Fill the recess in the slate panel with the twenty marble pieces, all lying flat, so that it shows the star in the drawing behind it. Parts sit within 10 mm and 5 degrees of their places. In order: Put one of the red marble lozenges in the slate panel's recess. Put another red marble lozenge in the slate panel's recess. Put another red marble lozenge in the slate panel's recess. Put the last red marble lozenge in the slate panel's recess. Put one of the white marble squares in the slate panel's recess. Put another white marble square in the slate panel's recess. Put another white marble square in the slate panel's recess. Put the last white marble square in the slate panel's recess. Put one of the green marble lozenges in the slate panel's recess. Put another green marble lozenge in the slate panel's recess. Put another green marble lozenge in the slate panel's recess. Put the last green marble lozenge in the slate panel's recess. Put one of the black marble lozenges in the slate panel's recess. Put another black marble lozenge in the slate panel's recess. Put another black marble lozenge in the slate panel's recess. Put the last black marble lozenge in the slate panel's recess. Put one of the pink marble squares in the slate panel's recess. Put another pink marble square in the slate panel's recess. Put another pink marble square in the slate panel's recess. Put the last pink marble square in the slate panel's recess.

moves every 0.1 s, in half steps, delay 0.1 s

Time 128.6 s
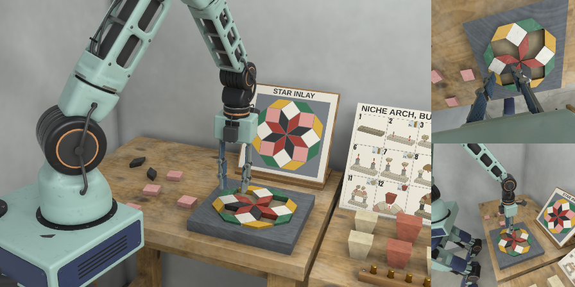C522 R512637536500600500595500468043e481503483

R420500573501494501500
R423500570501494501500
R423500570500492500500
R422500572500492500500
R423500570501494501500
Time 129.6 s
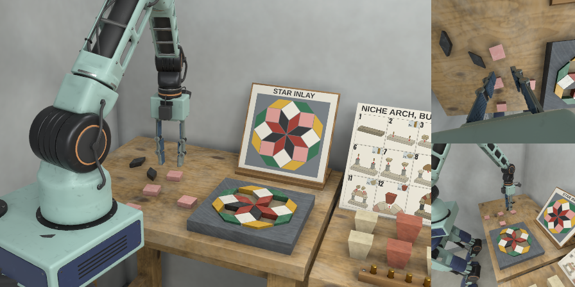C522 R469639575500600499598500480043e467511508

R440530556501494501500
R451528544503494500500
R469522529
R480514517501498501500
R493506507501498501500
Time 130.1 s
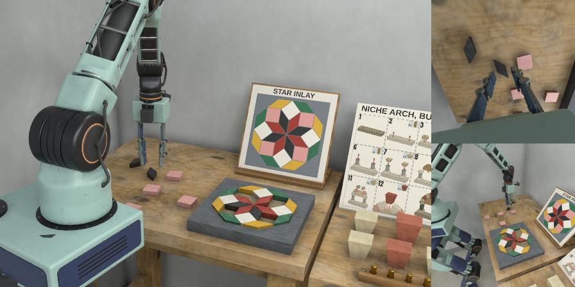C522 R457646585499600500599501484043e463518518

R499502501
hold
hold
R500510500
R500522500
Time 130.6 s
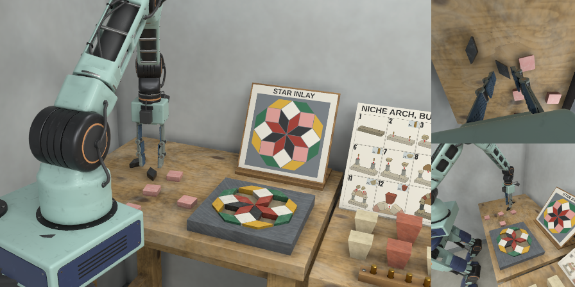C522 R457647585499600500599501485043e463519519

R500526500e507514510
R500520500e506512508
R500514500e503508506
R500508500500500500482e501504504
R500504500e500502503
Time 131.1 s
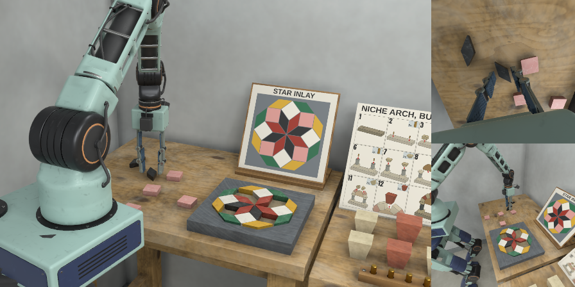C522 R457652585499600500599501485043e464521521

R500504500e499502501
R500502500e500502500
hold
hold
R500502500500500500496
hold
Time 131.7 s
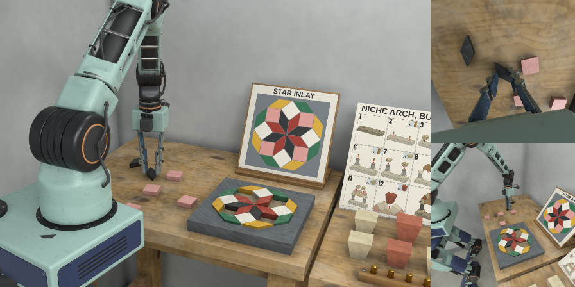C522 R457652585499600500599501485028e464522521

hold
R500490500
R504478499
R514456491
R527444481500502500500
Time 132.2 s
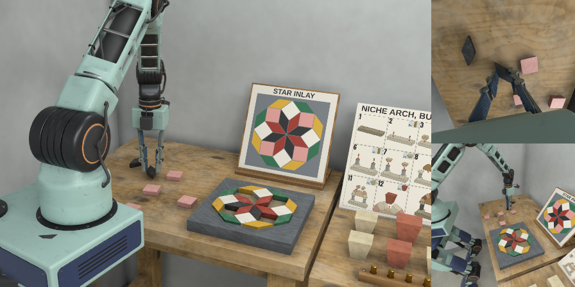C522 R457649585499600500599501485028e465519518

R551444465500506500500
R574456452499508499500
R588476444497508500500
R593492442499508501500
R595500440500508500500
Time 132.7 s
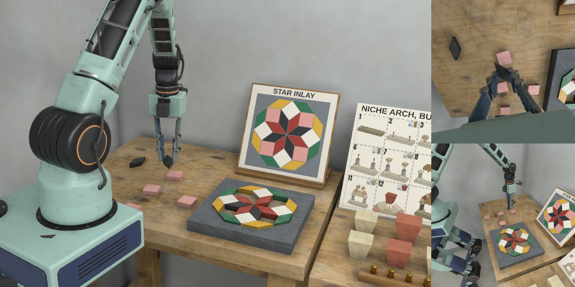C522 R475638574499600500598501479028e471510505

R593500440499508499500
R594500441499508499500
R593500442499506499500e539496463
R593502440499506499500e539500463
R593502440500508500500
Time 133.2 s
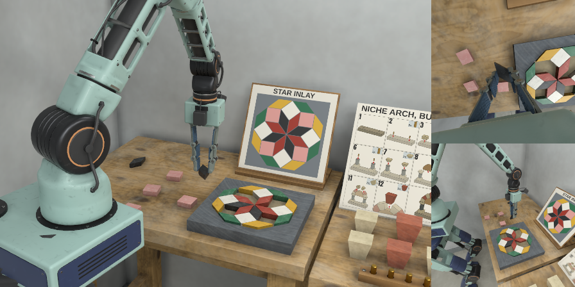C522 R502638557500600500596500472028e481508494

R593504442500508500500
R590508445499508499500
R579512451499508499500
R560510461500508500500
R542510471
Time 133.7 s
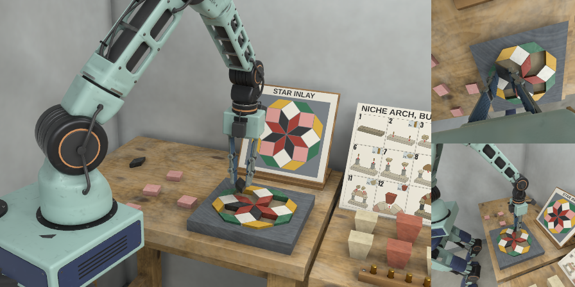C522 R525640543499600500594501465028e490511487

R527506484499504499500
R513502493
hold
hold
hold
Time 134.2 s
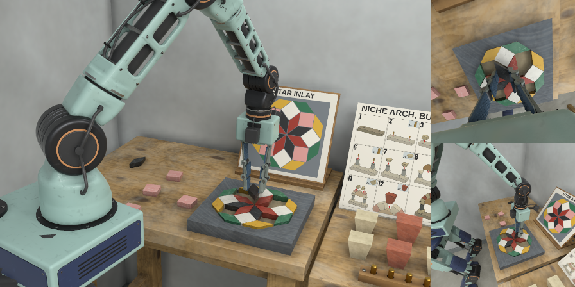C522 R530641539500600500593500463028e491512486

R499502501
R497506500501500501500
R497508500
R500510500
R500510500
R500510500
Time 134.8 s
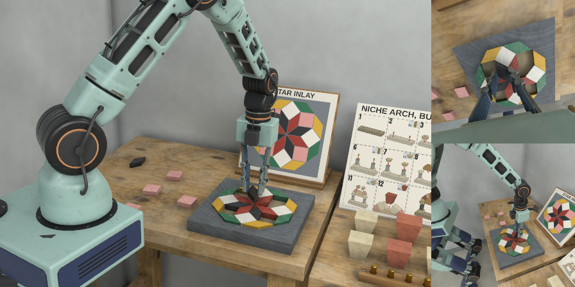C522 R530643539499600500593501463028e492513487

R500510500
R500510500
R500508500
R500506500
R500504500
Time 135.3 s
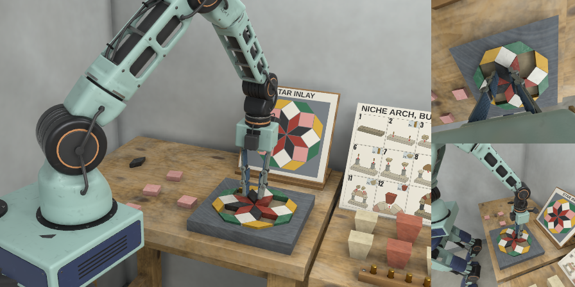C522 R530645539499600500593501463028e493514488

hold
hold
R500500500500500500510
R500500500500500500507
hold
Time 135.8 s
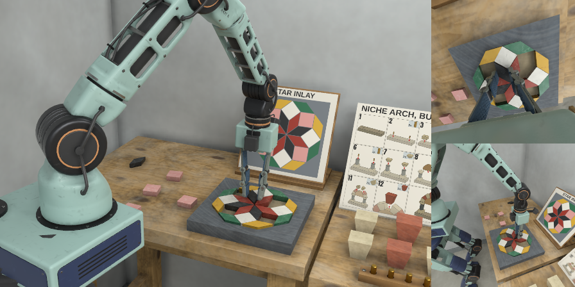C522 R530646539499600500593501463034e493514488

hold
hold
hold
R499488501
R494474506
R472464520500498500500
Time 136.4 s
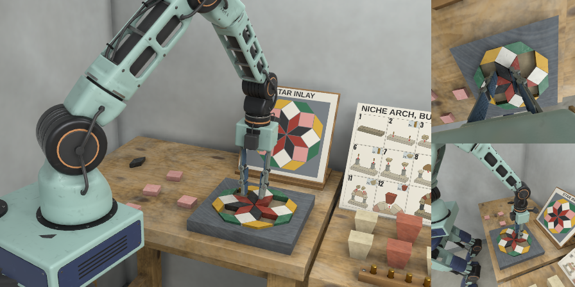C522 R529643540499600500593501463035e492513487

R450462540501498499508
R430474555500496500500
R420488562
R419496563500496500500
R417498565500494500500
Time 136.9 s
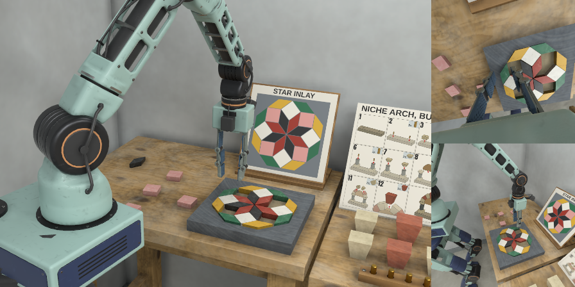C522 R511637554500600500594500466043e482509493

R416500566500494500500
R417500565500496500500
R417500565501496501500
R419500563501494501500e479514536
R417500565e476516538
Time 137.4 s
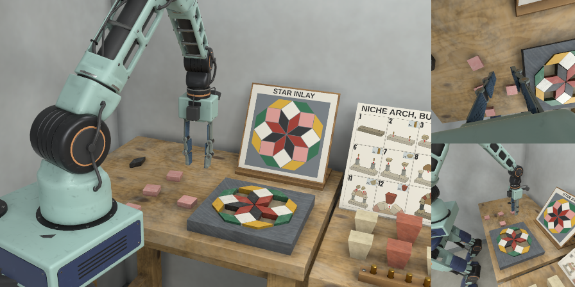C522 R487637572499600500596501470043e474511504

R417500565500496500500e472516540
R416500563500494500500
R416500566501494501500
R417504565501496501500
R417508565500496500500
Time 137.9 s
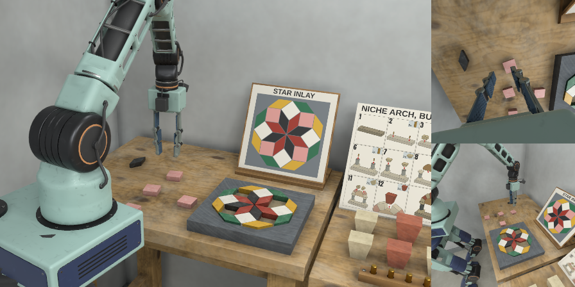C522 R464637590499600500597501475043e466518517

R422516563501494499500
R426524559
R434530550501496501500
R447530540501496501500
R468522527501496501500
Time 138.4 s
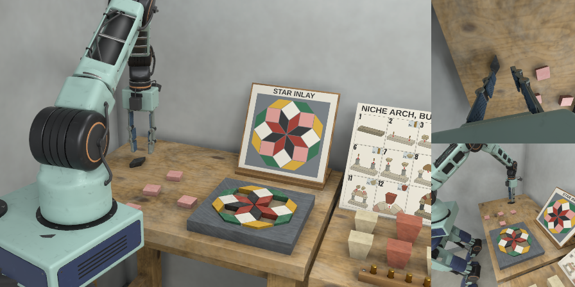C522 R445644604500600499598500479043e456529529

R480514517
R492506509503498500500
R497502500
hold
hold
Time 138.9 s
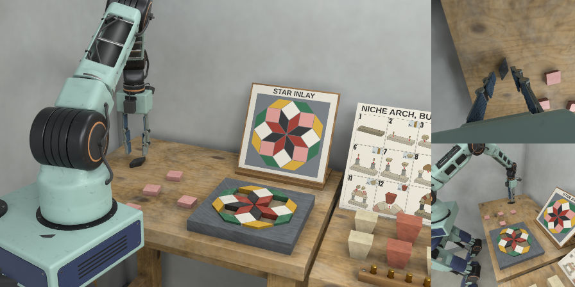C522 R443646606500600500598500480043e455531531

R501512501
R501522501
R501526501499502501500
R500522500
R501516499
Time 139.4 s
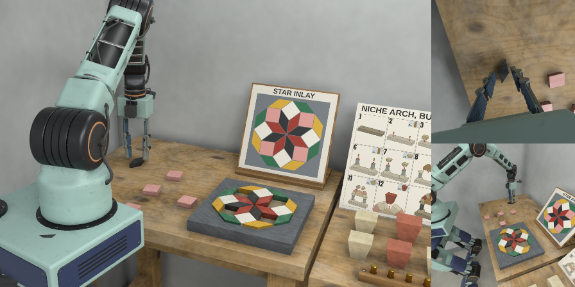C522 R443651606499600500598501479043e455534532

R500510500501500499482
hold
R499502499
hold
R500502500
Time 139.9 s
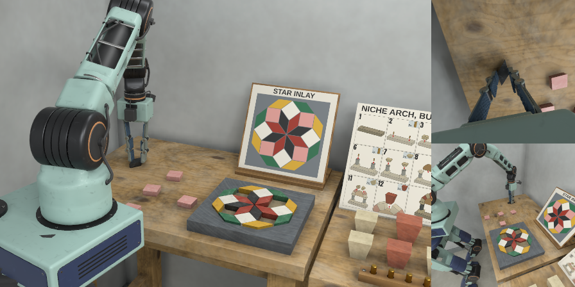C522 R443652606499600500598501479028e455534533

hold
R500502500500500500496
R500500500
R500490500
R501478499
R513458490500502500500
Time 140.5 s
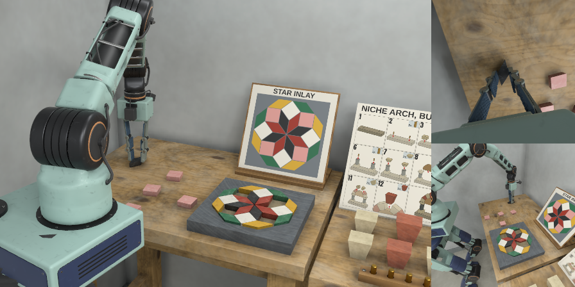C522 R443650606500600500598501479028e455533532

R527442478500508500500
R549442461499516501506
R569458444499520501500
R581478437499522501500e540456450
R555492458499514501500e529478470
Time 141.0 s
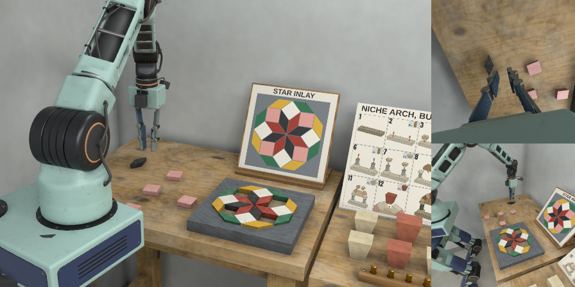C522 R458638594499600501594501465024e462519520

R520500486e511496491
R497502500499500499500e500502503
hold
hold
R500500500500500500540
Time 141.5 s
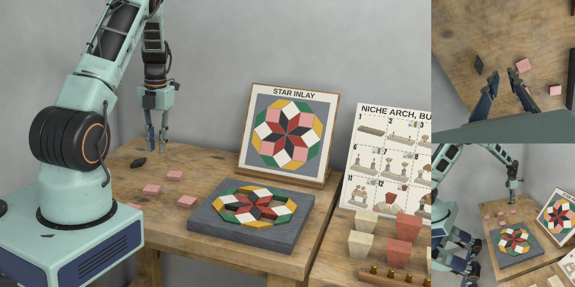C522 R460638592499600500593501463025e463519519

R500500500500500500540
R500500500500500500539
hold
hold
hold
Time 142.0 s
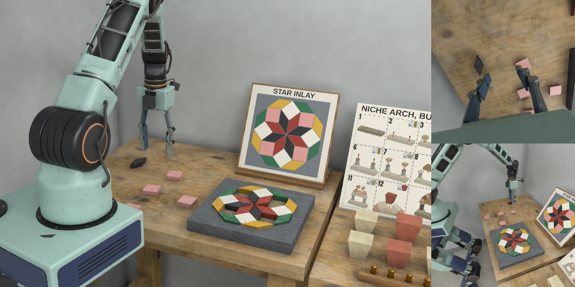C522 R460638592499600500593501463070e463519519

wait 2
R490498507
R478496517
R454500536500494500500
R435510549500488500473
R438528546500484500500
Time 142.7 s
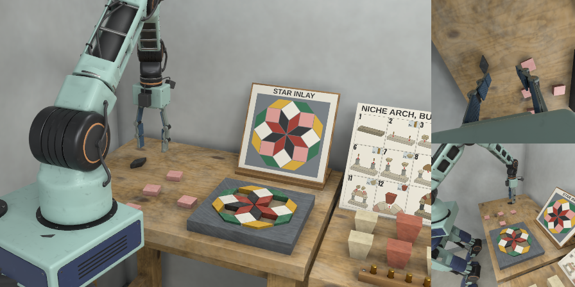C522 R453638598499600500594501466070e459523524

R455542534500482500500
R472538523500484500500
R485526513501490499500
hold
R500502500
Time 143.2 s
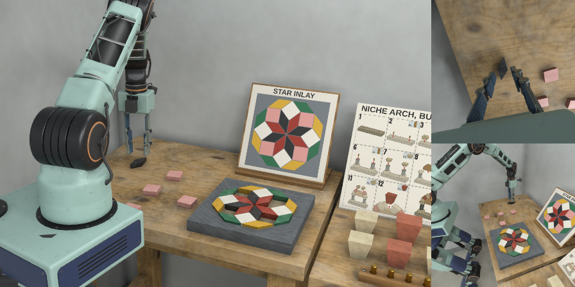C522 R443646605500600500598500478043e456530530

hold
hold
R501512501500498500500
R501522501499496501500
R500526500
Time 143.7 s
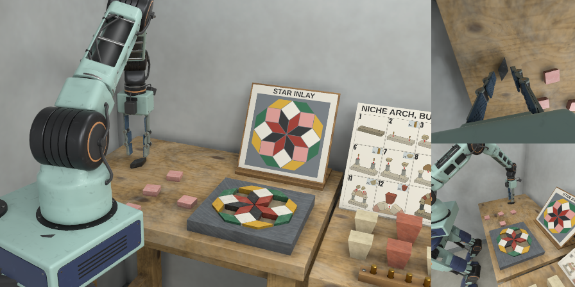C522 R444648605500600500598500479043e456532531

R500522500
R500514500
R500510500501500499483
R500506500
hold
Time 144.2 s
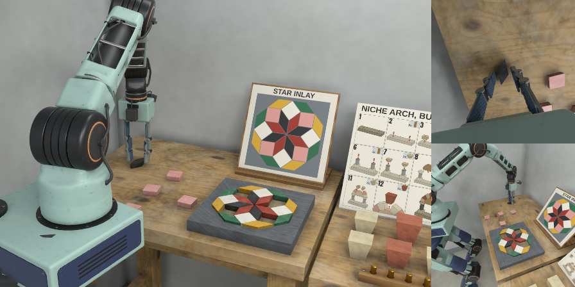C522 R444652605500600500598500480036e456534532

hold
hold
R500490500
R501476499500502500496
R511456491501504501500
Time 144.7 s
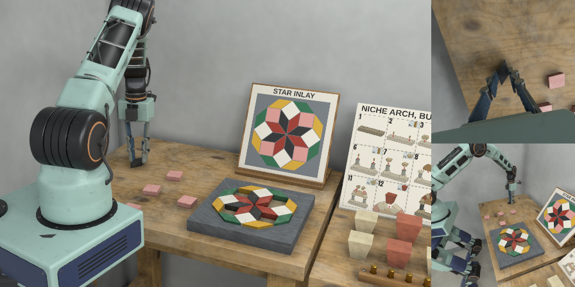C522 R444650605500600500598500479028e456532531

R525444480500508500500
R550446460499514501500
R569456444499520501500
R583474435499522501500
R586492433497524500500
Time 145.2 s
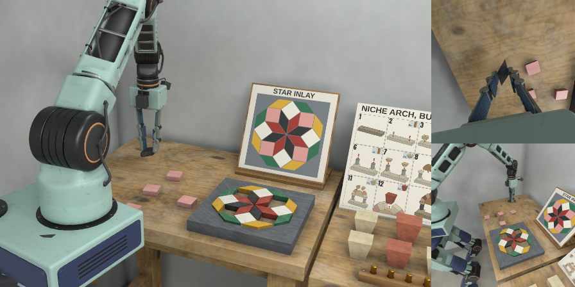C522 R459638594499600501594501466028e462519519

R587500431497524500500e538472456
R588500430499524499500
R586500433500524500500
R586500433499524499500
R588500433497522500500
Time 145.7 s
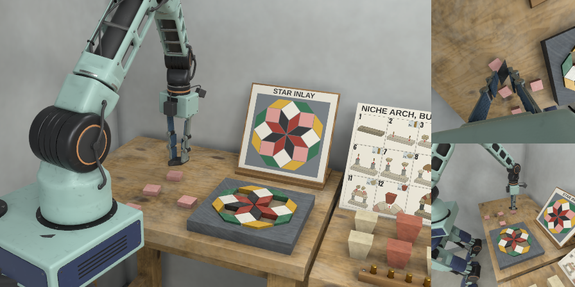C522 R483638575499600501584501445028e471512507

R587500431497522500500
R587500431499524499500
R586500433500524500500
R584500434500522500500
R586500433499522499500
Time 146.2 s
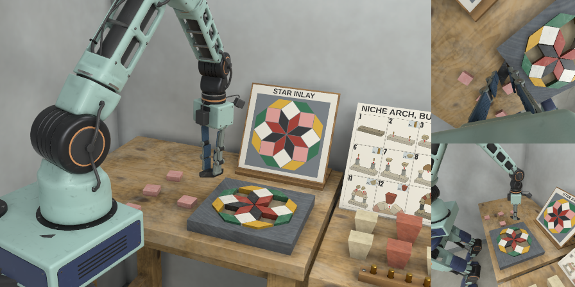C522 R507638556499600500569501428028e478508497

R586500433499524499500
R587502431499524499500e534502466
R586506433500524500500e536506468
R583508435500524500500e534510474
R571510444499522499500
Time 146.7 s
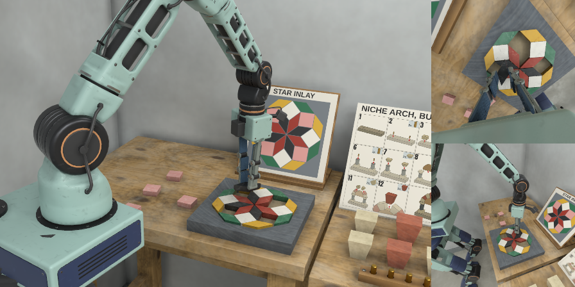C522 R530639537499600500551501414028e487510488

R557510456499520499500
R539510468500516497500
R524506481501512499500
R511502491
hold
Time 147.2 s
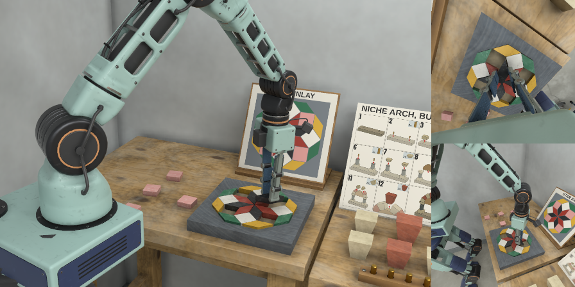C522 R540641530500600501539501408028e491512486

hold
hold
R499502499
R499506499
R499508499
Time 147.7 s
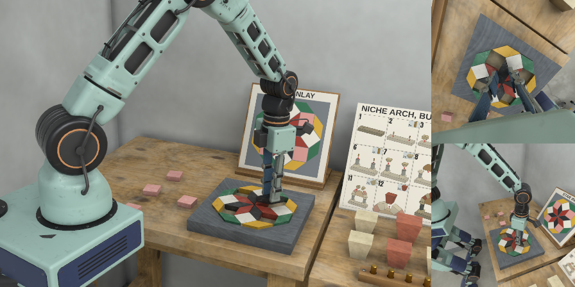C522 R540642530500600500539500408028e491512486

R500508500
R500510500
R500510500
R500510500
R500508500
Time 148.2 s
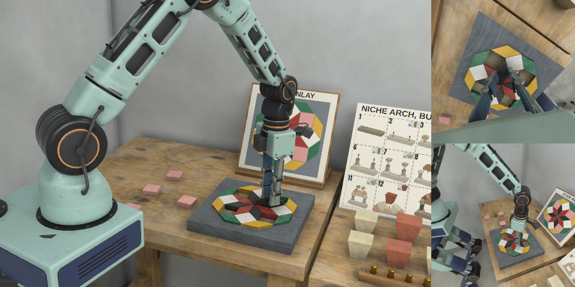C522 R540644530500600500539500408028e492513487

R500508500
R499508501
hold
R500502500
hold
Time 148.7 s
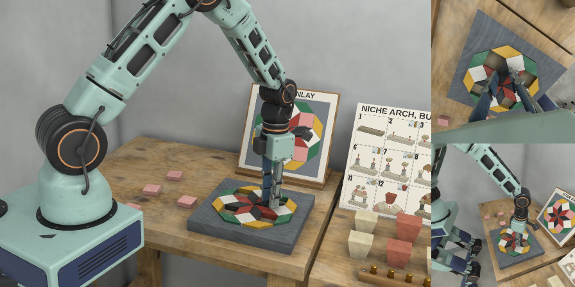C522 R540646530500600500540500408028e493514488

hold
hold
R500500500500500500510
R500500500500500500506
hold
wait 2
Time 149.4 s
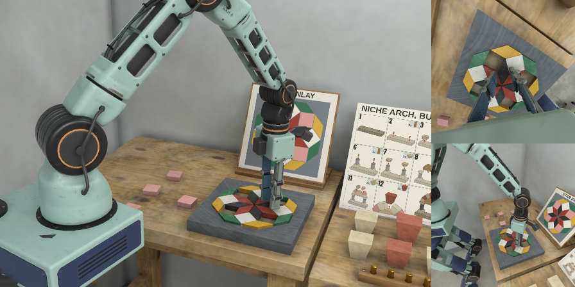C522 R540646530500600500539500408034e493514488

hold
R500488500
R493474501
R470466507500492500500
R445464513499482501521
